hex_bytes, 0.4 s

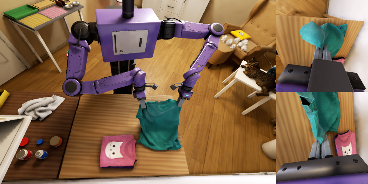R 100 691 368, 26 88 -40, 0 -41 -91, 7. L 340 690 392, -5 94 -34, -5 -34 -94, 6. Base. Camera 883, 8 82 56, 100 -10 0

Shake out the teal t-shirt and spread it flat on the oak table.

7965738B07DC7EA7C9ECD7AF57F8EF7737E47D9F12800800800
